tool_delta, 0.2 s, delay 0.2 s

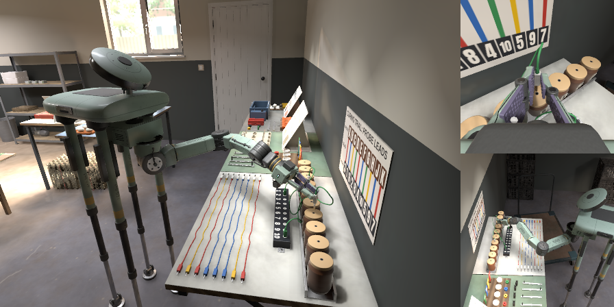R 268 498 827, 66 41 -63, -69 0 -73, 11. Base. Camera 1501, -1 38 93, 100 3 0

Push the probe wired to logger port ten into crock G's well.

R479500508500501499489 B500500500
